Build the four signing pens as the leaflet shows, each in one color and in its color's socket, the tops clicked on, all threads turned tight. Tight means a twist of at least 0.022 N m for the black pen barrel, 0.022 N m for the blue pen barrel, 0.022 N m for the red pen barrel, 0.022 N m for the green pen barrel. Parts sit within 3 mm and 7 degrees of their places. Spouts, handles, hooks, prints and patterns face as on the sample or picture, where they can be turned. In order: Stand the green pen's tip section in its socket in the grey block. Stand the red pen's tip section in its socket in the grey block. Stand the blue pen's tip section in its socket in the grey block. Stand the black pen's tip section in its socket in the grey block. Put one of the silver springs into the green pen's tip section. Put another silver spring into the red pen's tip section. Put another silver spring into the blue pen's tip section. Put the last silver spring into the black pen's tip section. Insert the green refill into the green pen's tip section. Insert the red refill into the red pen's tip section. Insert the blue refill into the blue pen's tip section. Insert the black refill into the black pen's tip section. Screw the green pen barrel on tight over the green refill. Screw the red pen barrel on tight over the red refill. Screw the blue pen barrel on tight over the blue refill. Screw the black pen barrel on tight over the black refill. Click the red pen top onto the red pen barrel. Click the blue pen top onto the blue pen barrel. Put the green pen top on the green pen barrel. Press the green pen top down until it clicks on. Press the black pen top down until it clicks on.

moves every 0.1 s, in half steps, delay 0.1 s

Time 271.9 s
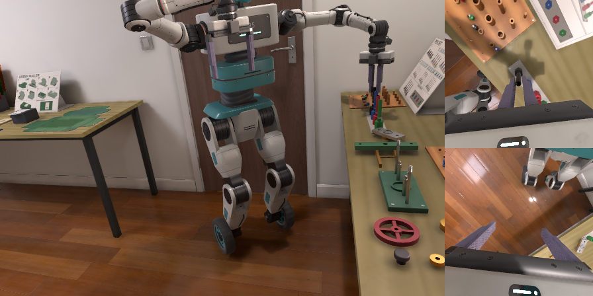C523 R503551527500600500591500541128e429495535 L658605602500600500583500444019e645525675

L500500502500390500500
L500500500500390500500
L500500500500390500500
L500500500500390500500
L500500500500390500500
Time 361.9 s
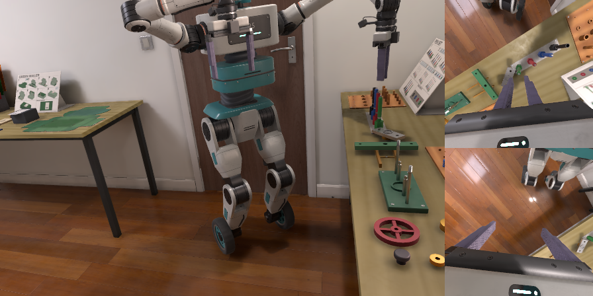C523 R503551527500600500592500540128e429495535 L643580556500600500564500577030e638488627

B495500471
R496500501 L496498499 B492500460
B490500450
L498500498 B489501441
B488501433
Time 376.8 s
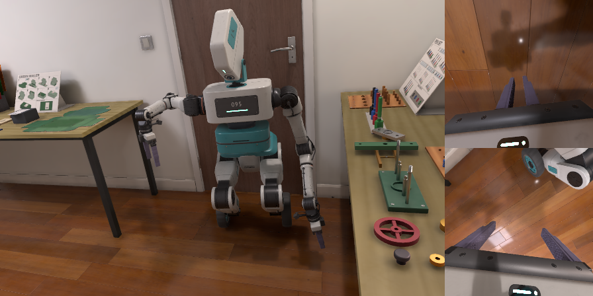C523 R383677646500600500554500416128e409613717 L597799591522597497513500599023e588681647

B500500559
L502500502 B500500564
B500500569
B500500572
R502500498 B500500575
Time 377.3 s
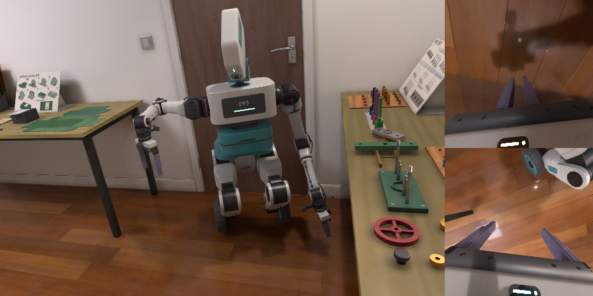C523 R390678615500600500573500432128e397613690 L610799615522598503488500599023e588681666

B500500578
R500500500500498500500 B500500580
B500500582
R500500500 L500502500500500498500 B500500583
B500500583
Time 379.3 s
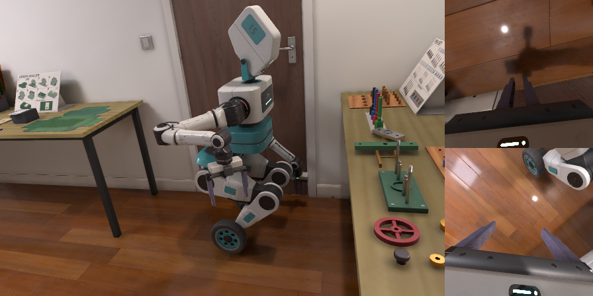C523 R488677530500600500595500532128e426613572 L594799723509597521407500537023e538681728

B500500523
R500500500500502500500 B500500516
R498500500 L500500500 B500500508
hold
hold
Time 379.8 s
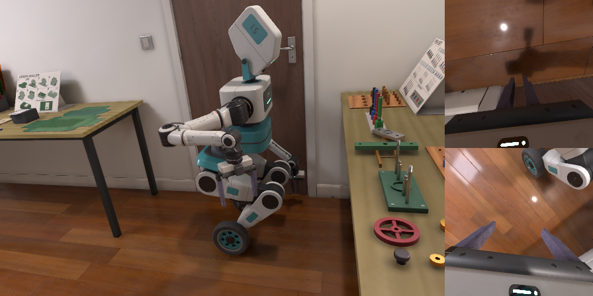C523 R494677529500600500593500536128e430613568 L590799727508597522405500532023e534681730

hold
hold
B502500500
B510500501
B522500502
B536500503
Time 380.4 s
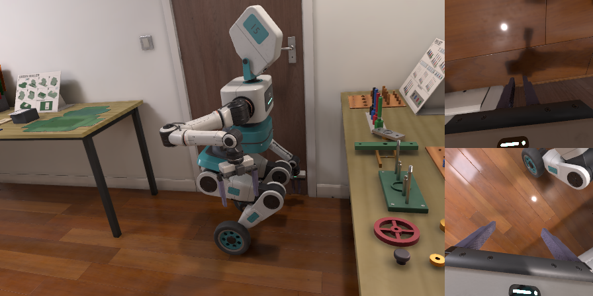C523 R498677528500600500593500536128e434613567 L594799726508597522405500532023e538681728

B547500503
B555500503
B559500504
B561500505
B561501505
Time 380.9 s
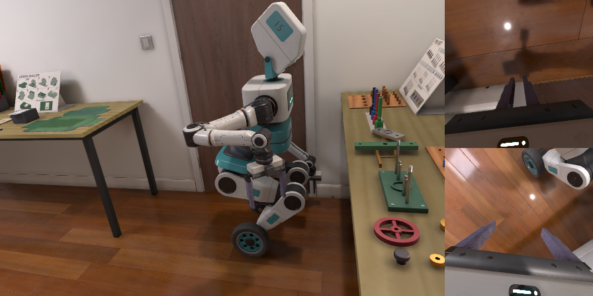C523 R529677518500600500593500538128e464613556 L622799718507597522405500531023e566681719

B557501504
B550500503
B541500503
B530500502
B517500501
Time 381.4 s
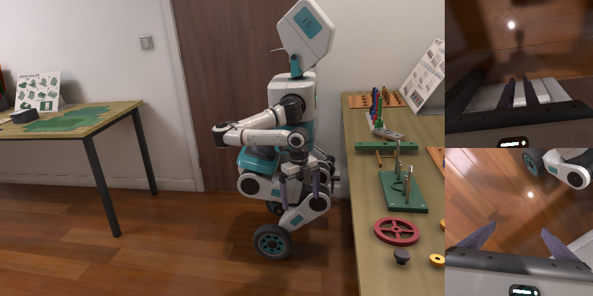C523 R555677510500600500592500539128e490613547 L645799711507597522404500529023e589681712

hold
hold
L502506502 B500500500
L507512505
L511520506
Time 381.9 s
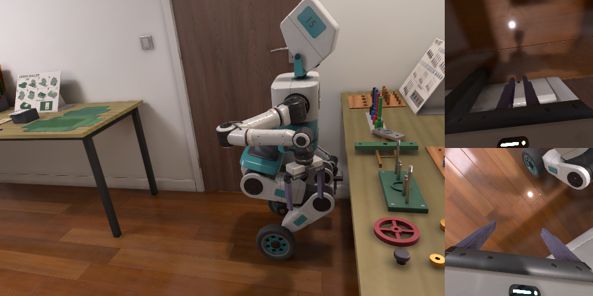C523 R556678510500600500592500539128e491613547 L647801711507597522404500529023e592681711

L512528508500502500500
L514532510
L516532511
L516530509
L512526508500502500500
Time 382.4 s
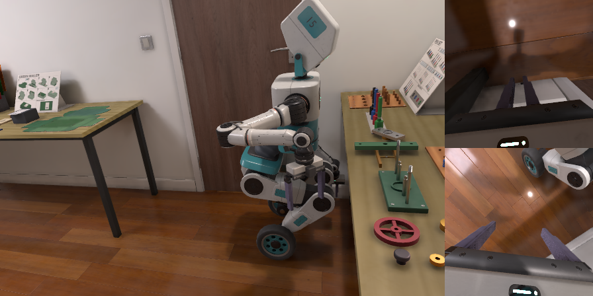C523 R556677510500600500592500539128e491613547 L651809714507597522405500530023e603683706

L507518505
L505510503
hold
hold
hold
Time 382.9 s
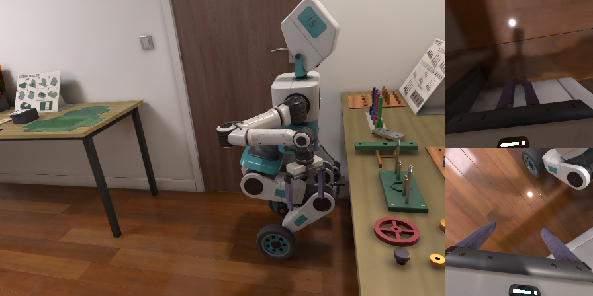C523 R556677510500600500592500539128e491613547 L652812715507597522405500531023e607683704

L500500500
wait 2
L500502502
L498504502
L495506505
L494506509
L496506511498500500500
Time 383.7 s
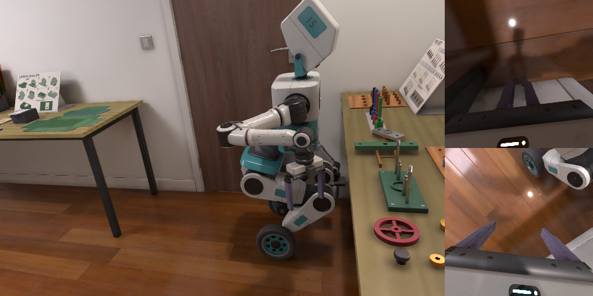C523 R556677510500600500592500539128e491613547 L652813716507597522405500531023e608682704

L494508511
L494510509
L496508509
L499506508
L499506508
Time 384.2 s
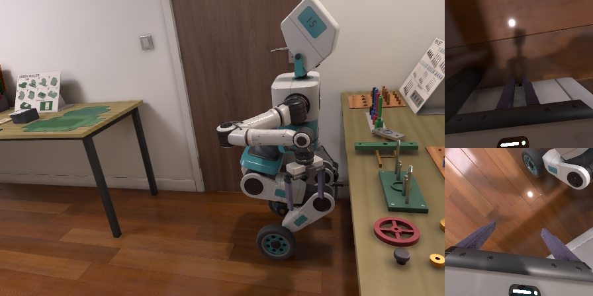C523 R556677510500600500592500539128e491613547 L650815718507598521405500531023e611682704

L501506506
hold
hold
L500500500
hold
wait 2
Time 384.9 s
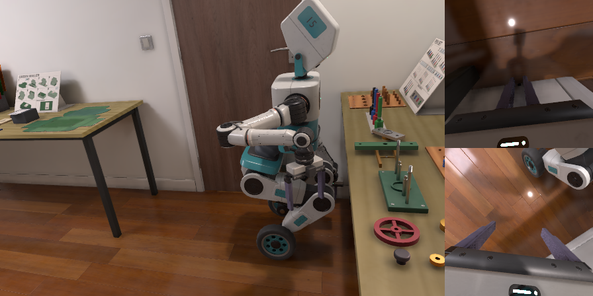C523 R556677510500600500592500539128e491613547 L650816720507598521405500531023e614682702

hold
hold
L500500500500500500497
L500500500500500500496
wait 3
L500500500500500500497
hold
L500500500500500500497
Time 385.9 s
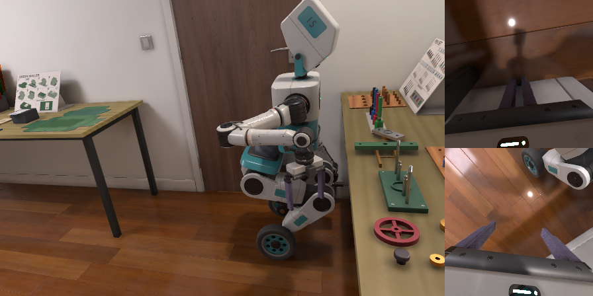C523 R556677510500600500592500539128e491613547 L650816720507598521405500531016e614682702

hold
L500500500500500500497
hold
L500500500500500500497
hold
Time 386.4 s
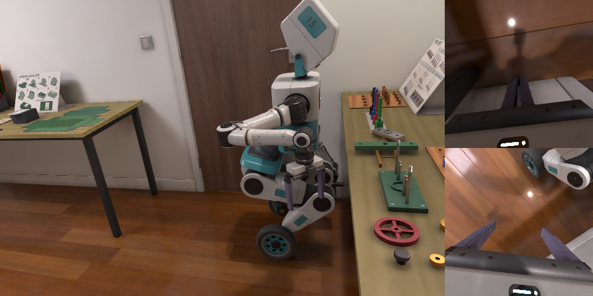C523 R556677510500600500592500539128e491613547 L650816720507598521405500531002e614682702

L500500500500500500497
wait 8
L500500500500500500520
hold
hold
hold
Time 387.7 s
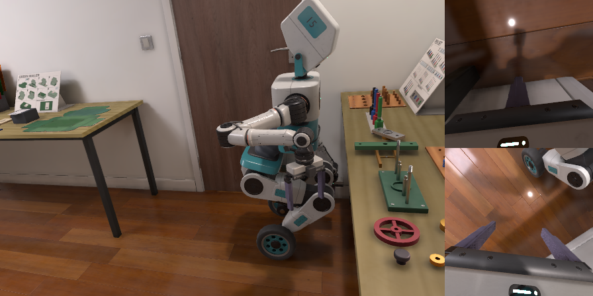C523 R556677510500600500592500539128e491613547 L650816720507598521405500531000e614682702

hold
hold
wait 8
L500496500
L502494500502500500500
L506492501
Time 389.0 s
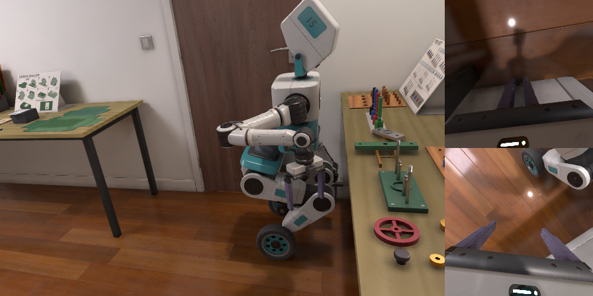C523 R556677510500600500592500539128e491613547 L651815720507597521405500531020e613682703

L509492496502500500500
L514496497
L514500497
L510500498
hold
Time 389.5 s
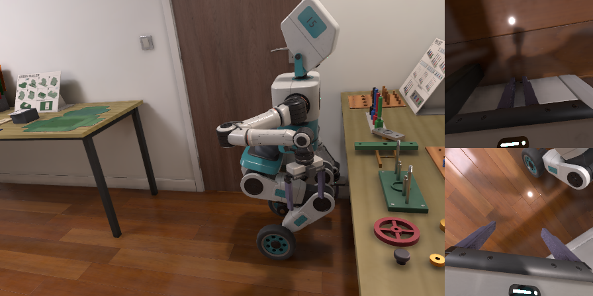C523 R556677510500600500592500539128e491613547 L654814719507597522405500531020e614682703

hold
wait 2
L500502500
L500504500
hold
L500502500
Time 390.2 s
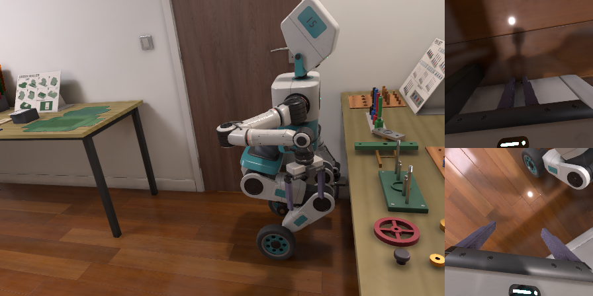C523 R556677510500600500592500539128e491613547 L654815719507597522405500531020e615682702

L500502498
L499502496
L499502494
L499500492
L499496492
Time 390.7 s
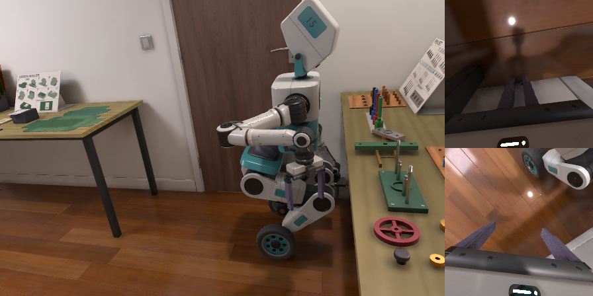C523 R556677510500600500592500539128e491613547 L653815718507597522405500531020e617681701

L497494494
L498496498
hold
hold
hold
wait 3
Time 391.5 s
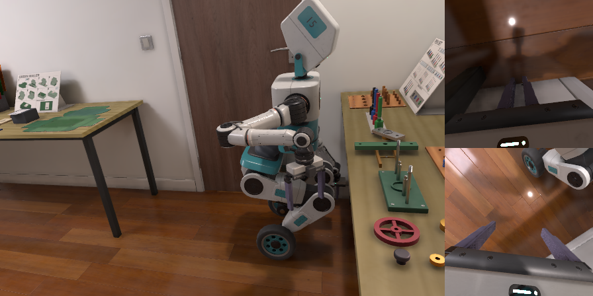C523 R556677510500600500592500539128e491613547 L653814717507597522405500531020e613682702

L501498506
L504498509
L504498511
L503500508
L501502506
L500504502
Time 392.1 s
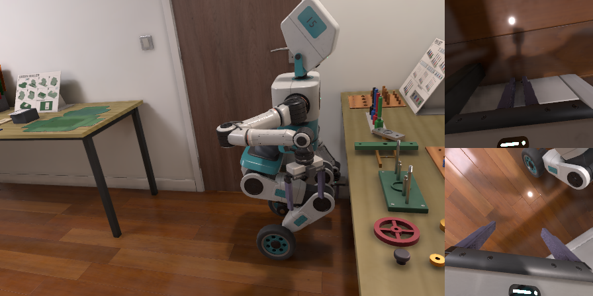C523 R556677510500600500592500539128e491613547 L654814719507597522405500531020e614682703

L500504502
L500504502
L500504502
L500504502
hold
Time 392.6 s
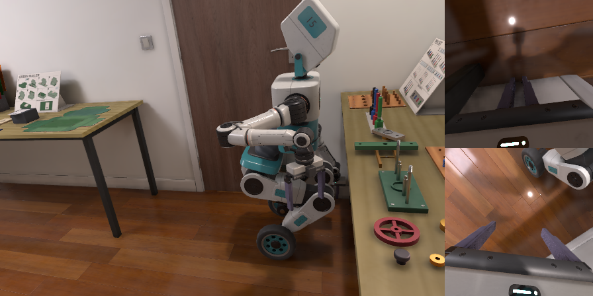C523 R556678510500600500592500539128e491613547 L654815719507597522405500531020e617681701

hold
hold
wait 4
L500500500
L500502500
L500502498
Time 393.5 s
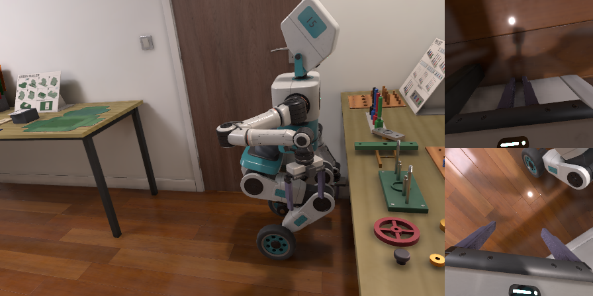C523 R556677510500600500592500539128e491613547 L654815719507597522405500531020e617681701

L498502498
hold
hold
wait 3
L500498500
L500496500
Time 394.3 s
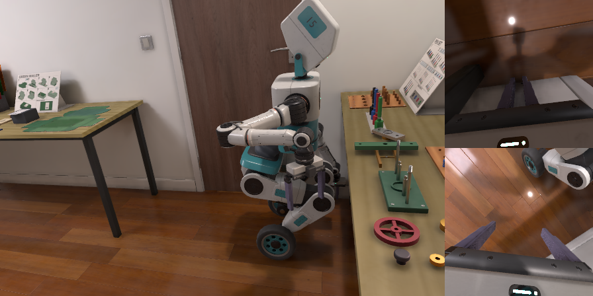C523 R556677510500600500592500539128e491613547 L654815719507597522405500531020e618681700

L500494502
L501494504
hold
hold
hold
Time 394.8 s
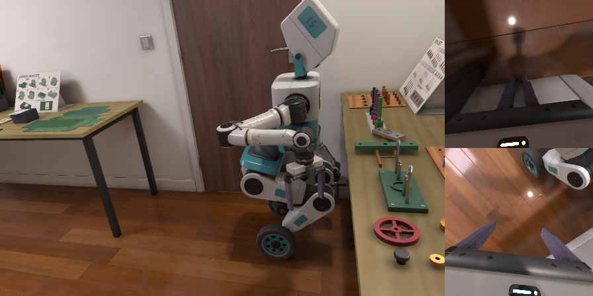C523 R556677510500600500592500539128e491613547 L654814719507597522405500531020e615682702

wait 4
L500500502
hold
L501502504
L501504504
L501506504
hold
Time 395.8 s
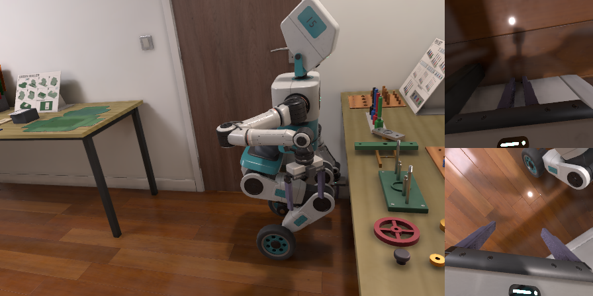C523 R556678510500600500592500539128e491613547 L654815719507597522405500531020e617681701

L501504504
hold
hold
hold
hold
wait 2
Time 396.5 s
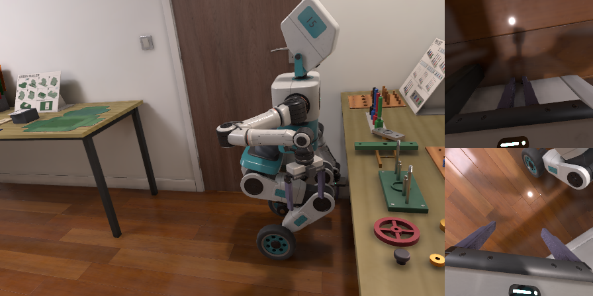C523 R556677510500600500592500539128e491613547 L654815719507597522405500531020e619681700

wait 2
L500500502
L500498500
L500496500504498499500
L500494500
L500494500504500499500
L500498502504500499500
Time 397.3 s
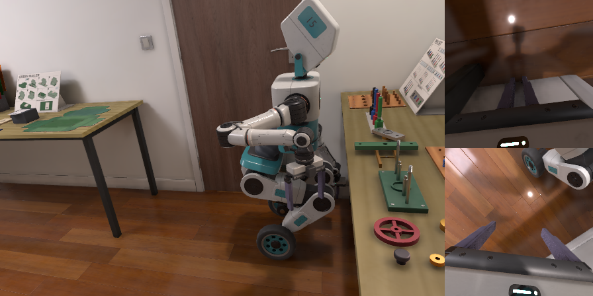C523 R556677510500600500592500539128e491613547 L654814719507597525405500530020e616682701

hold
hold
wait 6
L503500504
L503502504
L503504504
